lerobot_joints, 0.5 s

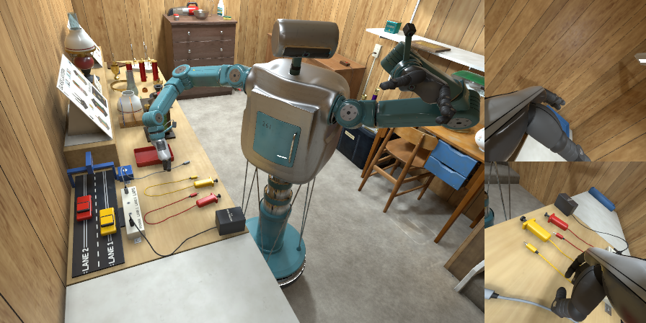R joints 28 78 -44 102 98 -54 -47, 375 -385 56, -15 -9 -98, 52 84 -16, 12, tips 18 28 107, 17 66 108, 7 44 74. L joints 34 109 24 129 62 -83 158, 410 422 658, 99 -14 -7, -13 -98 14, 96, tips 15 12 123, 21 -106 124, 4 -106 125. Torso joints 330. Base. Camera 1036 458 871, -67 -45 -59, -60 80 7
{"right_j1.pos": 27.9, "right_j2.pos": 77.7, "right_j3.pos": -43.7, "right_j4.pos": 101.7, "right_j5.pos": 98.1, "right_j6.pos": -53.8, "right_j7.pos": -46.7, "right_grip.pos": 13, "right_thumb_x.pos": 17.6, "right_thumb_y.pos": 27.6, "right_thumb_z.pos": 106.6, "right_index_x.pos": 17.2, "right_index_y.pos": 66.4, "right_index_z.pos": 108.2, "right_middle_x.pos": 6.5, "right_middle_y.pos": 43.6, "right_middle_z.pos": 73.9, "left_j1.pos": 33.5, "left_j2.pos": 108.9, "left_j3.pos": 24.2, "left_j4.pos": 129.3, "left_j5.pos": 62.4, "left_j6.pos": -83.4, "left_j7.pos": 158.4, "left_grip.pos": 100, "left_thumb_x.pos": 15.1, "left_thumb_y.pos": 11.9, "left_thumb_z.pos": 123.1, "left_index_x.pos": 21.2, "left_index_y.pos": -105.6, "left_index_z.pos": 124.3, "left_middle_x.pos": 4.1, "left_middle_y.pos": -106.2, "left_middle_z.pos": 125.3, "t1.pos": 329.5, "forward.pos": 0.0, "left.pos": 0.0, "turn_left.pos": 0.0}

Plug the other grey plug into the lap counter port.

{"right_j1.pos": 27.4, "right_j2.pos": 71.1, "right_j3.pos": -44.7, "right_j4.pos": 82.1, "right_j5.pos": 117.9, "right_j6.pos": -82.4, "right_j7.pos": -69.8, "right_grip.pos": 13, "right_thumb_x.pos": 17.7, "right_thumb_y.pos": 27.7, "right_thumb_z.pos": 106.5, "right_index_x.pos": 17.2, "right_index_y.pos": 66.5, "right_index_z.pos": 108.1, "right_middle_x.pos": 6.5, "right_middle_y.pos": 43.8, "right_middle_z.pos": 73.5, "left_j1.pos": 33.5, "left_j2.pos": 108.9, "left_j3.pos": 24.2, "left_j4.pos": 129.3, "left_j5.pos": 62.5, "left_j6.pos": -83.4, "left_j7.pos": 158.4, "left_grip.pos": 100, "left_thumb_x.pos": 15.1, "left_thumb_y.pos": 11.9, "left_thumb_z.pos": 123.1, "left_index_x.pos": 21.2, "left_index_y.pos": -105.6, "left_index_z.pos": 124.3, "left_middle_x.pos": 4.1, "left_middle_y.pos": -106.1, "left_middle_z.pos": 125.3, "t1.pos": 329.5, "forward.pos": -0.2, "left.pos": -0.1, "turn_left.pos": 0.0}
